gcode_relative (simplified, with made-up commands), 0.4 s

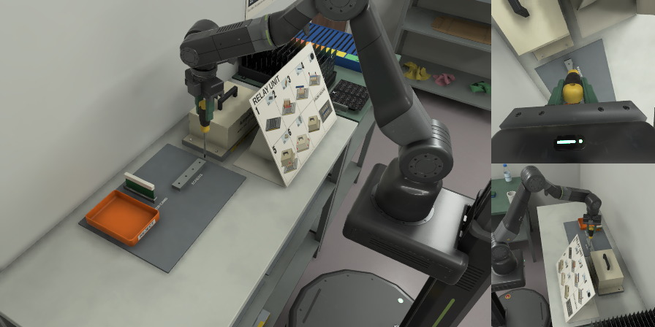R 632 84 215, 0 0 -100, -96 30 1, 31. Base. Camera 74 901 934, 34 -66 -68, -87 -50 5

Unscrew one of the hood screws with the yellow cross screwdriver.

G91 G1 X-1.0 Y-59.5 Z4.9 A-0.1 B-0.1 C14.2 S22.0
